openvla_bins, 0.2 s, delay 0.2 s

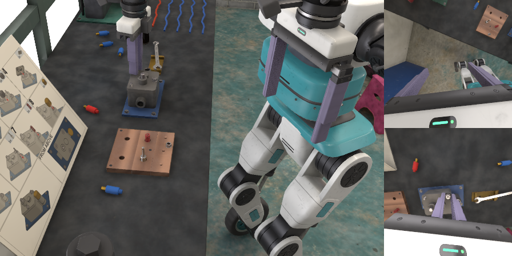R -162 -174 1217, -6 77 63, 29 -59 75, 19. L 173 -30 721, -6 77 63, -44 -59 68, 128. Base. Camera 727, 6 -77 -63

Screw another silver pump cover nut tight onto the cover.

128 128 128 128 127 128 0 128 128 128 128 128 128 255 128 128 128
